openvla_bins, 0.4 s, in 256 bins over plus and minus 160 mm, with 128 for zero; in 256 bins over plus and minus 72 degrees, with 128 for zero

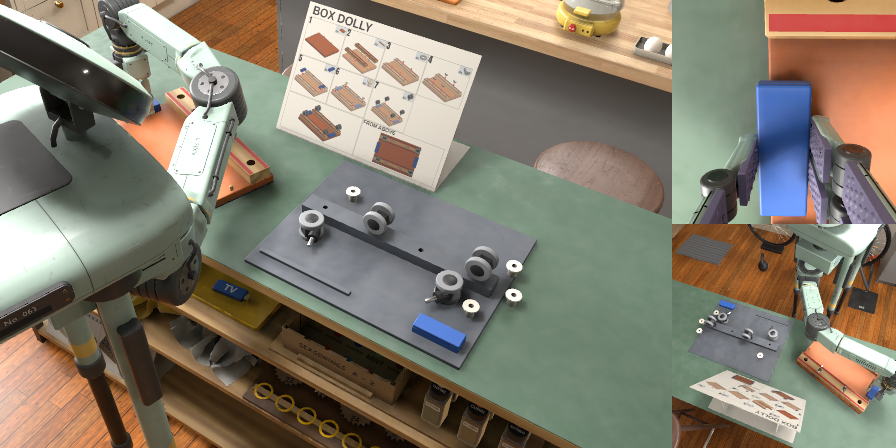R -463 -280 1669, -2 72 70, 61 56 -56, 31. Base. Camera 1894, 2 -72 -69

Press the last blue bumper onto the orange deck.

128 128 128 128 128 128 90 128 128 128
